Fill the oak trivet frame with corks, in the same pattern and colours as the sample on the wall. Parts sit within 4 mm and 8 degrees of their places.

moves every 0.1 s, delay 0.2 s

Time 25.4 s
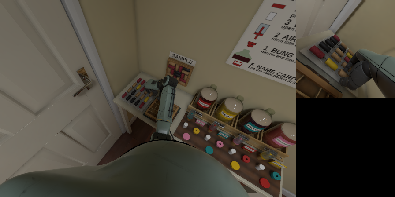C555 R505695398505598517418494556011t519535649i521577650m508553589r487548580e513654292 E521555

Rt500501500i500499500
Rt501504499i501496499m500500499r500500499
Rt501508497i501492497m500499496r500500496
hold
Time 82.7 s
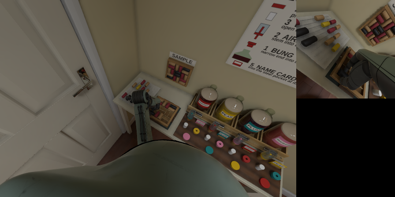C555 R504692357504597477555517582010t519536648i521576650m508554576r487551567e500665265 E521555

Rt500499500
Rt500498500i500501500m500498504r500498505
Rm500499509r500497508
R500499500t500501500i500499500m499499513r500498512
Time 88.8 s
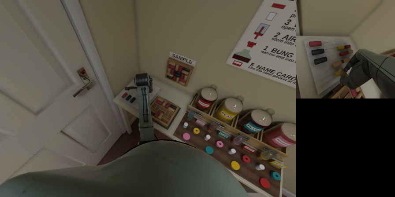C555 R497684380511597480511519598007t520538649i521574650m508553576r487551568e499658286 E521555

R520503470496524499500
R516506477496518499500
R511510485497512499500
R506512492498507499500
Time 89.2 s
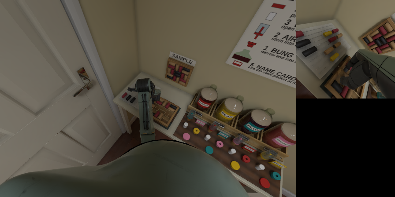C555 R506684366502596473547523585007t520538649i521574650m508553576r487551568e500661278 E521555

R503512496
R501509498
R500505500
hold
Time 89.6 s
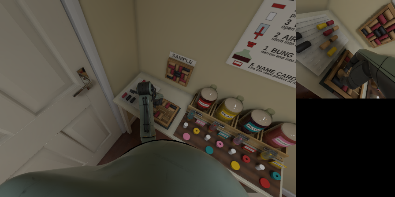C555 R508689362501596471554524580007t520538649i521574650m508553576r487551568e501662275 E521555

hold
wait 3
R500501499t500505499i501495499m500501500r500501500
R500502499t500502500i500498500m500501500r500501500
Rt500499500i500501500m500499500r500499500
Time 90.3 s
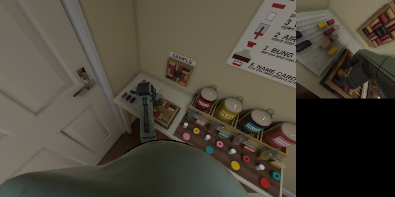C555 R508690362501596471554524581007t520538649i521574650m508553576r487551568e500663275 E521555

Rm500499500r500499500
Rt500499500i500501500
Ri500501500
Rt500497500i499503500
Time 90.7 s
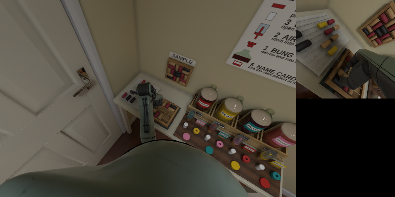C555 R508690362501596471554524581009t519536649i521576650m509553576r487551568e500663274 E521555

hold
Rt501497500i500501500
Rm500500502r500499503
Rt500502500i500498500m499500514r500498512
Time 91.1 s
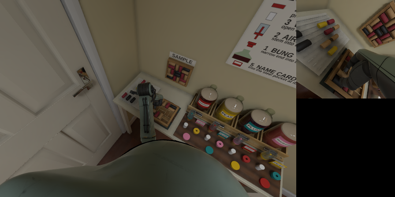C555 R508691362501596470554524580013t519534649i520579650m509553576r487551568e500663274 E521555

R500497500t500505499i500496499m499500513r500498511
R500494500t500501500i500499500r500499508
R499491502501498500500t500501500
R498488505501495500500t500499500m500500501r500500501
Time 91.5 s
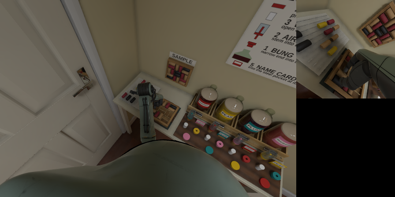C555 R508690362501596471554524581009t520536648i521576650m508552588r487548578e500663274 E521555

R495488512503486501500
R493489520505477501500
R492493525506472501500
R492497527506470502500
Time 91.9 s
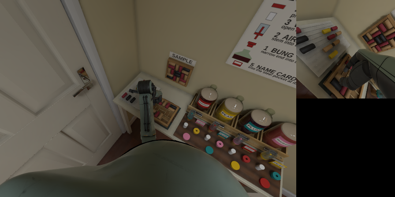C555 R506685366504597474541522589010t520536648i521577650m508552589r487548580e501662276 E521555

R492500527507470502500
R492500527507470502500
R492500526507470502500
R492500526508470502500
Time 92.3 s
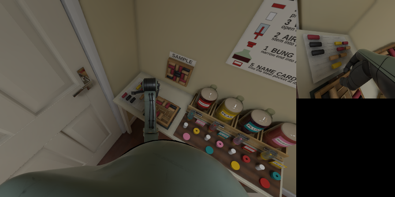C555 R503684379512598487497514599010t520535648i521577650m508552589r487548580e502661279 E521555

R493501527508469502500
R493500527507469502500
R493503526507471502500
R493506525507472502500
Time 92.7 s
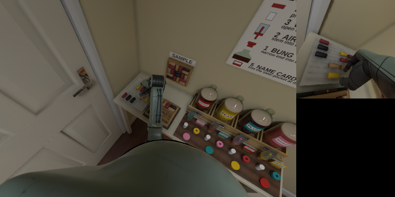C555 R500684391513599503452504588010t520535648i521577650m508552589r487548580e505659285 E521555

R495509521506476502500
R497510516504482502500
R498508510503489502500
R498505504502495501500
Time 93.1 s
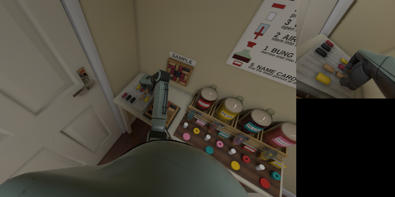C555 R497687402507599515422496563010t520535648i521577650m508552589r487548580e509654295 E521555

R499502501501498500500
R500501500
hold
hold
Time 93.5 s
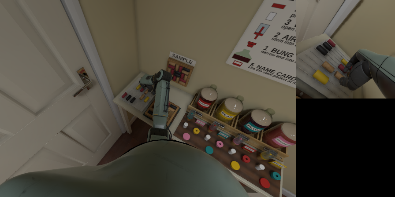C555 R496689404505598518418494556010t520535648i521577650m508552589r487548580e510652298 E521555

hold
R500506500
R500513500
R500514500
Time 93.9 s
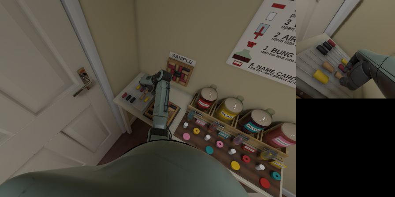C555 R496689404505598518418494557010t520535648i521577650m508552589r487548580e510652297 E521555

R500510500
hold
hold
R500500500
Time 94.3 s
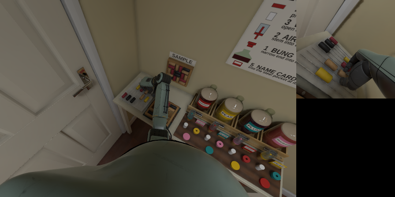C555 R496694404505598517418494557010t520535648i521577650m508552589r487548580e510652297 E521555

hold
Ri500498500
Rt500504500i501495500
R500501500i501494500
Ri500498500
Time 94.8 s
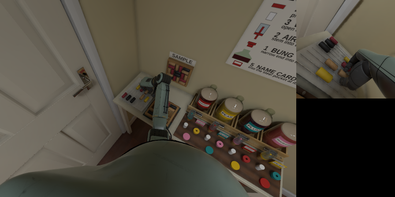C555 R496694404505598518418494557010t520535648i521576650m508552589r487548580e510652297 E521555

Rt500502499i500496498
Rt501506498i501492497m500500497r500500497
R500500500m500500496r500500496
R500496500t501507498
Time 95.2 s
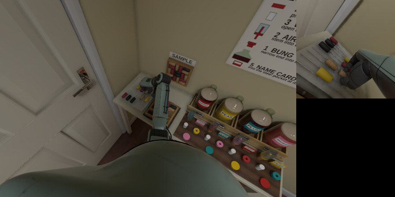C555 R496695404505598518418494557008t520536649i521574650m508553589r487548580e510652297 E521555

R500491499m500500496r500500496
R502485496500500501500m500500496
R505481491r500500497
R511481477501499503500m500500496r500501497
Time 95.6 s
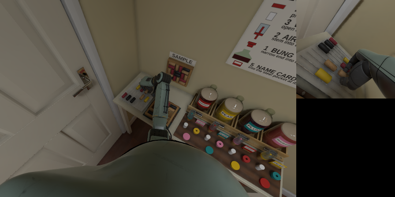C555 R496692403505598518418494557007t520537648i521573650m508553584r487548575e510652297 E521555

R517483461503499505500
R521490452503500505500m500500496r500501497
R522497450503500505500
R519503457502500505500m500500497r500501497
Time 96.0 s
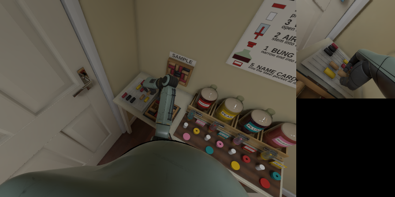C555 R502684391500598521418488556007t520537648i521573650m508553580r487549571e512656289 E521555

R516507465501500504500
R511510476501499503500m500501498r500501498
R506513486
R503513494
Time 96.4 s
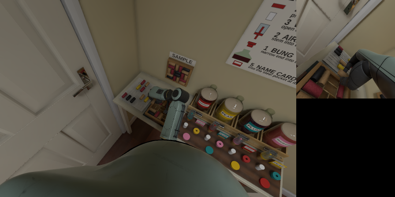C555 R509685374493596525419480555007t520537648i521573650m508553577r487550568e513663272 E521555

R501511499
R500508500
hold
R500502500
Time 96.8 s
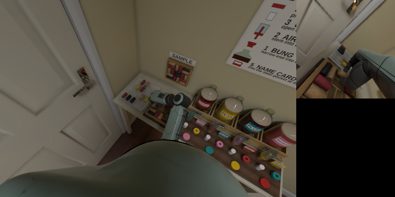C555 R511690371492596526419479555008t520537648i521573650m508554576r487551567e512664267 E521555

R500501500
hold
hold
hold
R500501500t500504499i500496499r500501500
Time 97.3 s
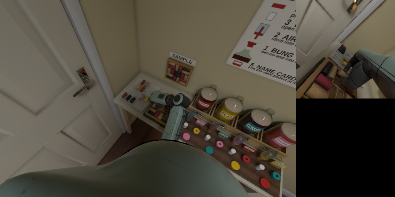C555 R511691371493596525419479555008t520537648i521573650m508554576r487551567e512664267 E521555

R500503500t500501500i500499500r500501500
Rt500499500i500501500r500499500
R500501500r500499500
Rt500499500i500501500
Rt500499500i500501500
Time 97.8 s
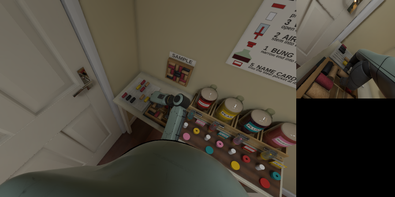C555 R511692371493596525419479555010t520535648i521574650m508554576r487551567e512664267 E521555

Rt501498500i500502500
hold
Rt500499500
Rt500501500i500502500m500500502r500499502
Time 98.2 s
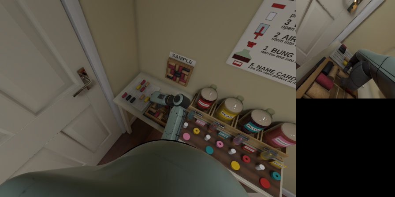C555 R511692371493596525419479555012t520534648i521576650m508554576r487550567e512664267 E521555

Rt499501500i499500500m500499514r500498512
R500497500t500502500i500498500m500499513
R500493501t500506499i500494499m500499507r500500506
R497488505t499500500i500499500m500500503r500500503
R493485511499500499500t499500500i499502500
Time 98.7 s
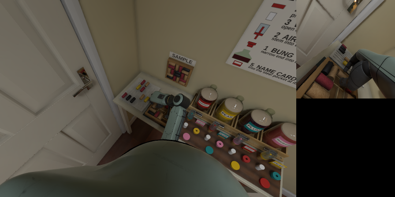C555 R510692371493596525419479555011t520534648i521577650m508552587r487548577e512664267 E521555

R485485525498500498500
R478487538498500496500
R473493545497500496500
R471498547497501496500
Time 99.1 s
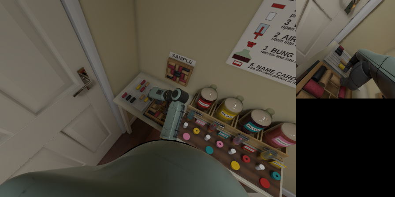C555 R507686377494597524419481555010t519536648i521576650m508552589r487548579e512662274 E521555

R472502546498501496500
R474506543499500496500
R479509535499500497500
R485510526499500497500
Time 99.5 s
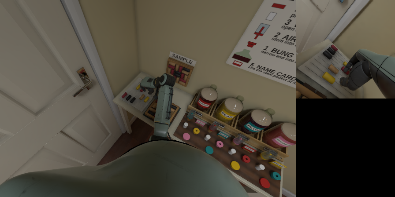C555 R495685397500598519418490556010t519536648i521577650m508552590r487548580e510655292 E521555

R491507515
R496504507
hold
hold
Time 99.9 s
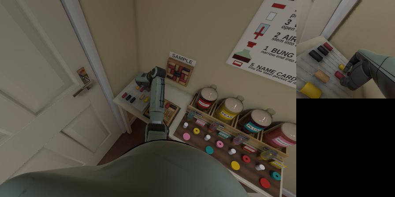C555 R488688409505599516417495556010t519536648i521577650m508552590r487548580e507649302 E521555

hold
R500500500
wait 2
R500507500500501500500
R500513500
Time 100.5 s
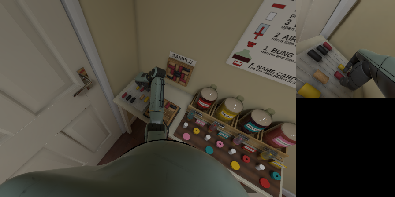C555 R488689409504598517417494556010t519536648i521577650m508552590r487548580e507649302 E521555

R500514500
R500510500
R500505499
R500502499
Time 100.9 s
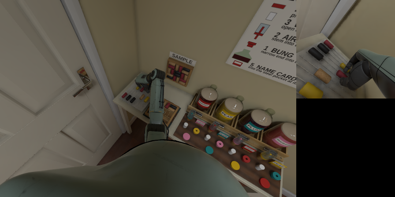C555 R488693409505598517418494557010t519536648i521577650m508552590r487548580e507649302 E521555

hold
hold
Rt500501500i500499500
R500501500t500504500i500496500
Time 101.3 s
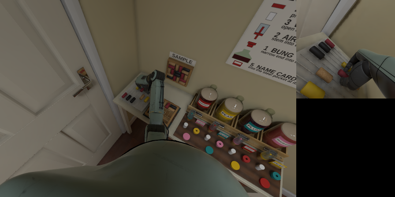C555 R488694409505598517418494557010t519536648i521577650m508552590r487548580e507649301 E521555

hold
Rt500499500i500501500
Rt501502499i501497499m500500499r500500499
R500499500t501506498i501493498m500499496r500500496
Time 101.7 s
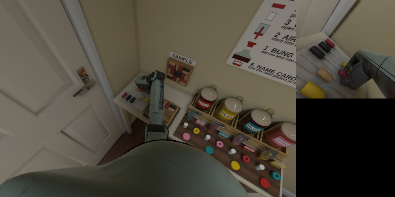C555 R488695409505598517418494557008t519537649i521575650m508552590r487548580e507649301 E521555

R500495500
R501490499t501507499m500500496r500500496
R503484496m500500496r500500497
R507480490501500501500m500500496r500500497
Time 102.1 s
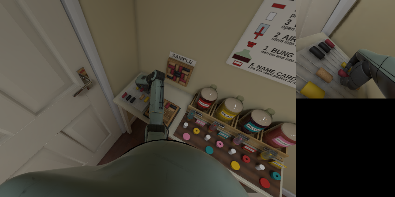C555 R488694409505598517418494557007t519537648i521574650m508552587r487548576e507649301 E521555

R516481477502500503500m500500496r500500497
R525484464502500504500m500500496r500501497
R529491457502500504500
R530498456502499505500m500500496r500501497
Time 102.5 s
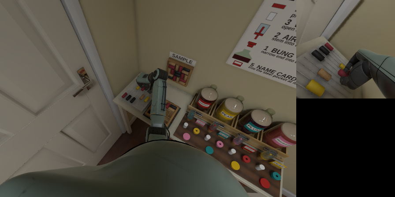C555 R492686404503598519418491557007t520538648i521574650m508552582r487548573e509652297 E521555

R530501456502499505500
R530502457502500504500
R527503459502500504500m500502498r500501498
R524504464502499504500
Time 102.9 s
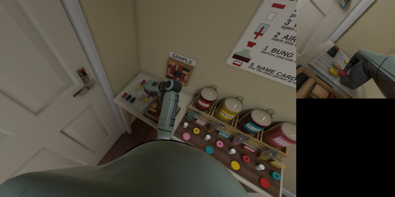C555 R504683385496597524419483556007t520538648i521574650m508552577r487549569e513660280 E521555

R518508473501499503500
R512511483r499502500
R507512492
R503511497
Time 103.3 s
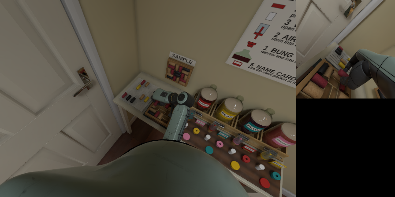C555 R514685370490596528420476554008t520538648i521574650m508554576r487550567e513664267 E521555

R501507499
R500503500500500500500
R500501500
hold
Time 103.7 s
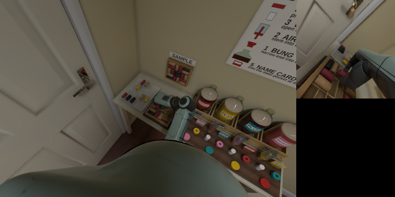C555 R516690367490596527420476554008t520538648i521574650m508554575r486552568e513664265 E521555

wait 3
R500501500t500503499i500497499
R500502500t499500500i500499500
Rt500499500i500501500
hold
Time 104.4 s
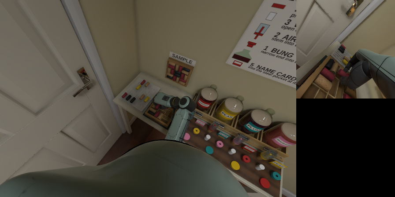C555 R516690367490596527420476554008t520538648i521574650m508554575r486552568e513665265 E521555

Rt501499500i500502500
hold
Rt500498500i499503500
hold
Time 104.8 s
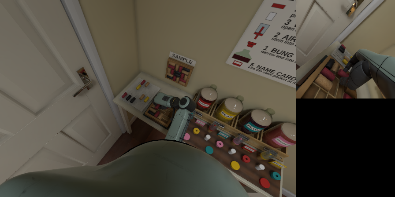C555 R516690367490596527420476554010t519536649i521575650m508554575r486552568e513665265 E521555

Ri500503500
Ri500502500
Rt500502500i500501500m499498514r501496512
R500498500t500503500i500498500
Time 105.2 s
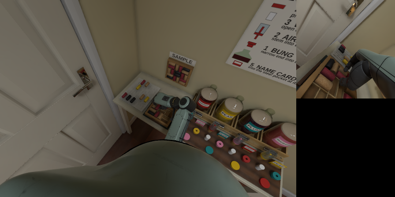C555 R516690367490596527420476554013t519534649i520578650m508554575r486552568e513665265 E521555

R500494501t501507499i501494499m500499509r501498507
R497490503t501507498i501493498m500500497r500501497
R492488506499500498500t500499500i500501500m500501502r500500501
R482488515497500495500t499496501i499503501m500500503
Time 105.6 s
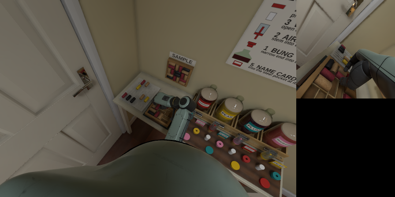C555 R516689368490596527420476554009t520537649i521577650m508552588r487548579e513664265 E521555

R471490524495500492500m500500503
R464494529494500491500m500500501
R463498530494500491500
R464502529494500491500
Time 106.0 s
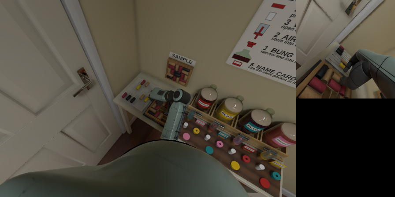C555 R508684374497597523418484555009t520536649i521578650m508552589r487548579e512663272 E521555

R466505527494501492500
R471508522496501493500
R478510517497500495500
R487508510499500497500
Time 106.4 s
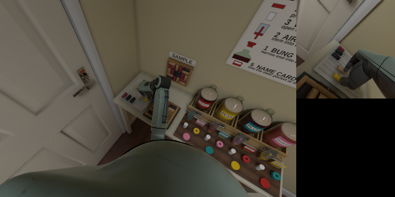C555 R493685386510599513418501557010t519536649i521578650m508552589r487548579e507658286 E521555

R495505505500500499500
hold
hold
hold
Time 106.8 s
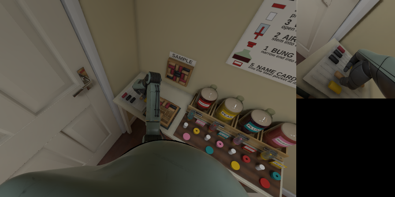C555 R487689391516598509418508557010t519536649i521578650m508552589r487548579e504656291 E521555

R500500500
hold
hold
R500507500
R500513500500499499500
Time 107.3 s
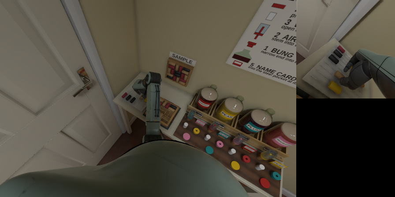C555 R487689391516598510418508557010t519536649i521578650m508552589r487548579e504656291 E521555

R500514500
R500510500500500500500
R500505500
R500502499
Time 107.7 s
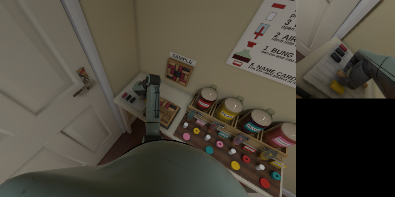C555 R487694392516598509417508556010t519536649i521578650m508552589r487548579e504656290 E521555

hold
R500500500
Rt500503500i500499500
R500500500t500506500i500496500
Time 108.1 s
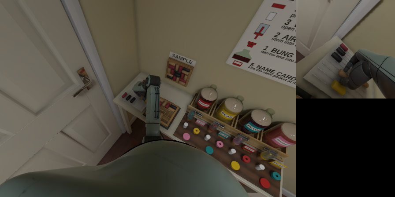C555 R487695391516598510418508556010t519536649i521578650m508552589r487548579e504656290 E521555

R500501500t500501500
Ri500495500
Rt500504499i500499500
Rt501509498i501496499m500500499r500500499
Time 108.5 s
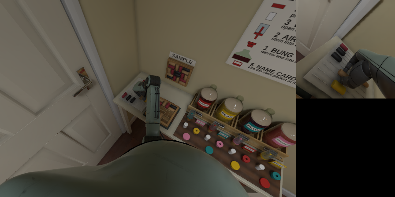C555 R487695392516598510418508556008t519537649i521575650m508552589r487548579e504656290 E521555

R500500500t501512497i501494498m500500496r500500496
R500496500
R500491500m500500496r500500496
R502484497500503500500t501509498i501492498m500500496r500500497
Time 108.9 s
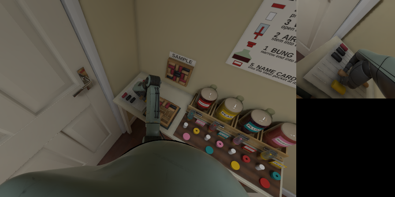C555 R487694391516598509418508556006t519538649i521575650m508552587r487548577e504656290 E521555

R506480493500507500500t501508498m500500496r500500497
R513481484499515500500m500500496r500500497
R520484475498524500500m500500496r500501497
R524490470497528499500
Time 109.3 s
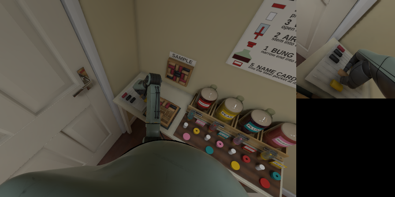C555 R489687389517598508422508562006t519539649i521575650m508552582r487548573e504657289 E521555

R525496470497529499500m500500496r500501497
R525500470498530499500
R525501469498530499500
R526501468497530499500m500502499r500502499
